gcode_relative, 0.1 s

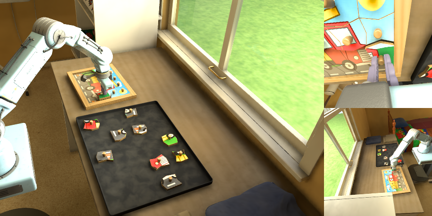R 561 331 812, 0 1 -100, 12 -99 -1, 13. Base. Camera 254 -912 1689, 37 70 -61, 91 -41 7

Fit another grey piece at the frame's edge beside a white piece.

G91 G1 X0.2 Y0.1 Z-2.4 A0.0 B0.0 C0.0 S9.9
